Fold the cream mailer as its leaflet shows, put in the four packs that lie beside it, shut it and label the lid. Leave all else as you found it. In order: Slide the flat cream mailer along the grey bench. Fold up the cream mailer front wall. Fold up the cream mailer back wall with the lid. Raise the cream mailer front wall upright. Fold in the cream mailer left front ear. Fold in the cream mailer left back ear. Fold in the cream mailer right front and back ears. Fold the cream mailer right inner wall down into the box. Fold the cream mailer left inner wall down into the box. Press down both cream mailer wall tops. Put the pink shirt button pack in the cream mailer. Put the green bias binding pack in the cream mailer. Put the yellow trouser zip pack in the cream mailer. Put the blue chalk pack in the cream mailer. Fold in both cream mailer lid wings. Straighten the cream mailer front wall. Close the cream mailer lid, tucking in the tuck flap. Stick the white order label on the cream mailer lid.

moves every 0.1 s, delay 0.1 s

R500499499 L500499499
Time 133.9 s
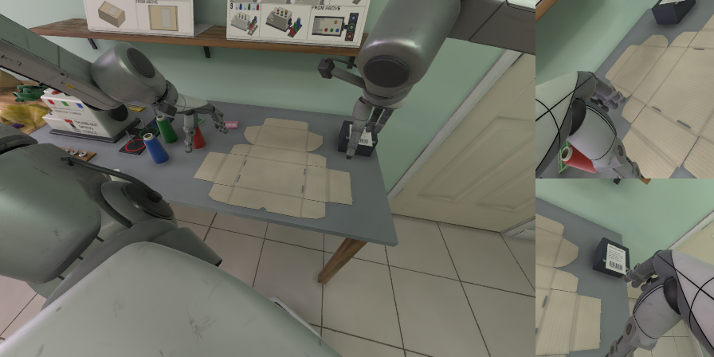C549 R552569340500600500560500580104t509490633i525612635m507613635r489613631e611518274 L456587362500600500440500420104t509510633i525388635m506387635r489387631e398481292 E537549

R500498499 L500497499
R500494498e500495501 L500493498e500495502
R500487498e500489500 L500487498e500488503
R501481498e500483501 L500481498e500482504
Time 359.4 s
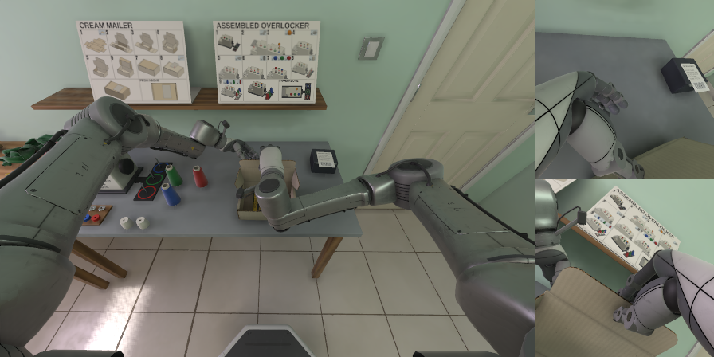C546 R499611375500574568500432574000t517543633i526556635m505556634r489557632e587585325 L484637408570558458480460411084t510499634i525399635m506399635r489399632e420554333 E500546

R500507484507501500500t504537480r500493497
R500510481508501500500t504537480
R500513480509501500500t504537480e494514496
R500515480508500500500t504536480i494476487e495517493
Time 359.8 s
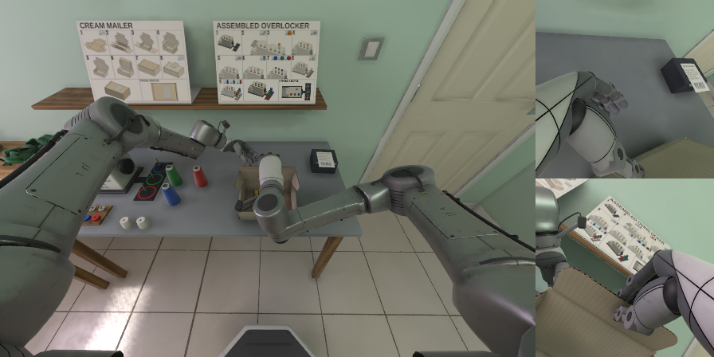C546 R499613370502567574501426567000t517543633i526556636m505557634r489557631e586589324 L484637408570558458480460411084t510499634i525399635m506399635r489399632e420554333 E500546

R500515483507500500500t504536480r500493497e497522490
R500513486506500500500t503537480m501491496r500494497e498523489
R500511490504500500500t503537479e499518491
R500508494t503537479
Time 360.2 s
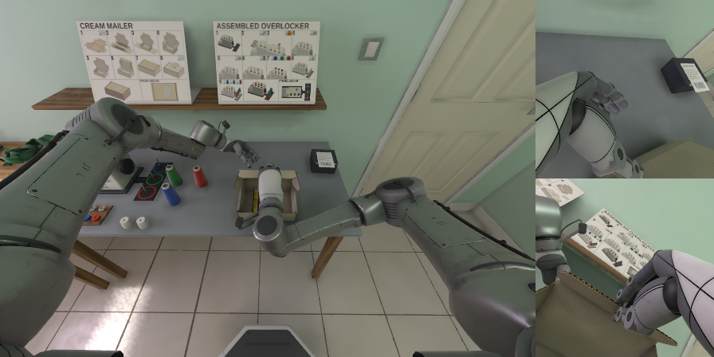C546 R499617364501557582501418557000t517542634i525556636m506557634r489556631e584597321 L484637408570558458480460411084t510499634i525399635m506399635r489399632e420554333 E500546

Rt503537480r500495498
Rt503537480
Rt503537480
R500501502497500500500t503537480
R500495510495500500500t503537480e505504496
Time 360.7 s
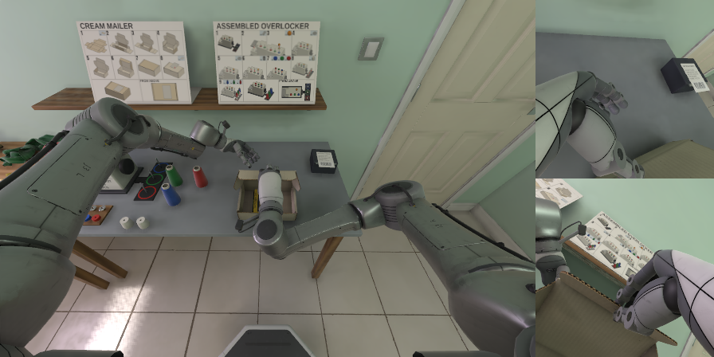C546 R499617364501557582501418557000t517543634i525556636m507557634r489556631e584598320 L484637408570558458480460411084t510499634i525399635m506399635r489399632e421554333 E500546

R500491517493500500500t503537480e506503496
R500489519493500500500t503538480m499492497e505496501
R500490514495500500500t501520492i498488495m499496498r500498499
Rt500499500i500499500m500500499r500500501
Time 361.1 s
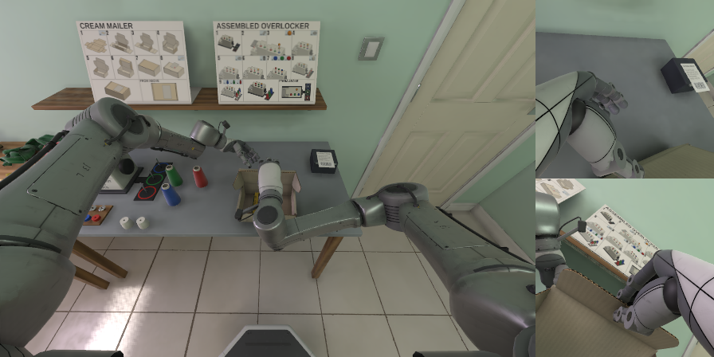C546 R499614370502563578500422563000t517543634i524555635m507556634r489555631e585598320 L484637408570558458480460411084t510499634i525399635m506399635r489399632e420554333 E500546

R501498501i500501500m500501500r500501500
Rt500499500
Ri499501500m500501500r500501499
Rt500499500m500502500r500502500
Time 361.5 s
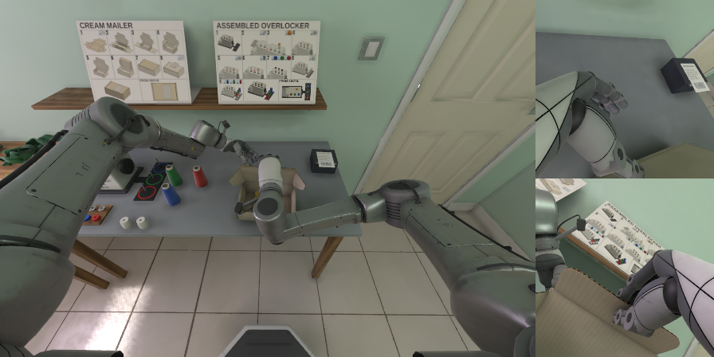C546 R499613372502564577501423564001t517540634i525558636m507557634r488557631e586597320 L484637408570558458480460411084t510499634i525399635m506399635r489399632e420554333 E500546

Rt499496499i500505499m501506499r500505500
Rt499491500i500514500m500509501r500510500
Rt498490500i500514499m500512501r500510500
Ri500510500m500510501r500511500
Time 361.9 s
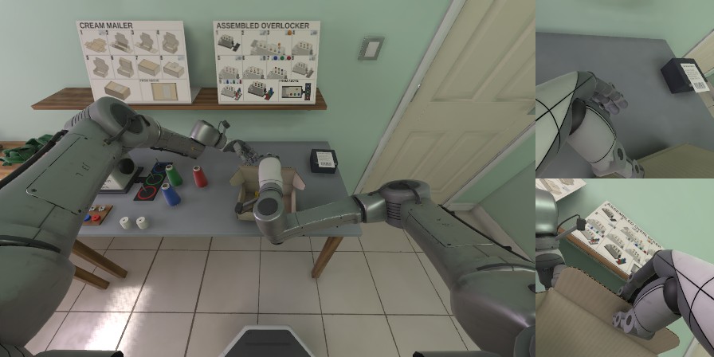C546 R499613372502564577501423564010t516536634i525563635m507563634r488562631e586597320 L484637408570558458480460411084t510499634i525399635m506399635r489399632e420554333 E500546

hold
Rm500502500
hold
hold
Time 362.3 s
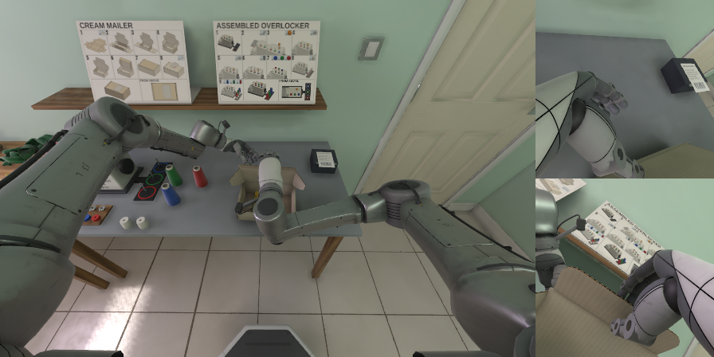C546 R499613372502564577501423564027t515529634i525573635m507572635r488573631e586597320 L484637408570558458480460411084t510499634i525399635m506399635r489399632e420554333 E500546

hold
R500487485t500498500i500502500m500502500r500503501 L493476498502497500500t500499500i500504500m500504500r500503500
R504477472501501502500 L484453497504494501500t501495500i500507500m500507500r500506500
R525478470505503509500r500502500e521522479 L475439489508490502500t501492500i500510500m500510500r500509500
R548488478509505516500e542544454 L472443479511486502500t502491500i500510500m500511500r500511500
